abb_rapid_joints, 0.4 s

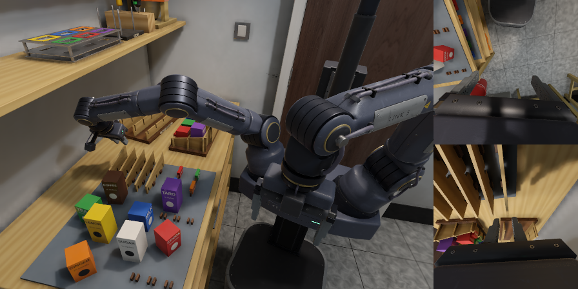R joints 22 49 -69 64 7 73 97, 236 -693 119, -53 -14 -84, 25 -97 0, 26. L joints -41 36 -4 74 -14 83 41, 445 -33 268, 0 0 -100, 0 100 0, 110. Torso joints 499. Base. Camera 777 -37 655, -75 -34 -57, -44 89 5
T_ROB_R: MoveAbsJ [22.5,49.5,-69.0,64.4,6.9,73.0,96.9], vmax, fine, tool0;
T_ROB_R: g_MoveTo 25.5;
T_ROB_L: MoveAbsJ [-41.1,36.1,-3.5,74.1,-13.8,82.7,41.3], vmax, fine, tool0;
T_ROB_L: g_MoveTo 110.0;
Set_torso [498.8];
Set_base [0.0,0.0,0.0];

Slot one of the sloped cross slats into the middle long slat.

T_ROB_R: MoveAbsJ [21.5,56.0,-69.7,58.6,4.8,77.6,101.1], vmax, fine, tool0;
T_ROB_L: MoveAbsJ [-41.1,36.0,-3.5,74.2,-13.7,82.7,41.3], vmax, fine, tool0;
Set_base [-0.2,-0.1,0.0];
